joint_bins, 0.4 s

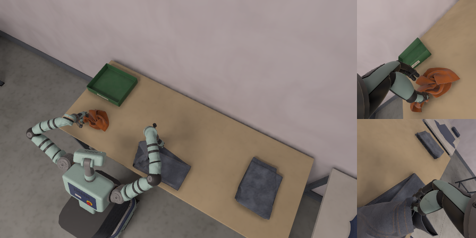R joints 156 73 -111 87 -125 144 -111, 543 -279 1064, 0 31 -95, 0 -95 -31, 0, tips 11 33 104, 18 43 105, 3 46 105. L joints 151 109 -94 129 126 -105 92, 462 312 1021, 0 -1 -100, -99 -16 0, 43, tips 13 -12 105, 18 -67 105, 3 -68 105. Torso joints 92. Base. Camera 49 -675 2741, 39 19 -90, 47 -88 2

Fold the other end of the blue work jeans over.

128 128 128 128 128 128 128 0 128 128 128 128 128 128 128 128 128 128 129 128 128 128 128 127 138 128 128 128 128 128 128 128 128 128 128 128 57 128
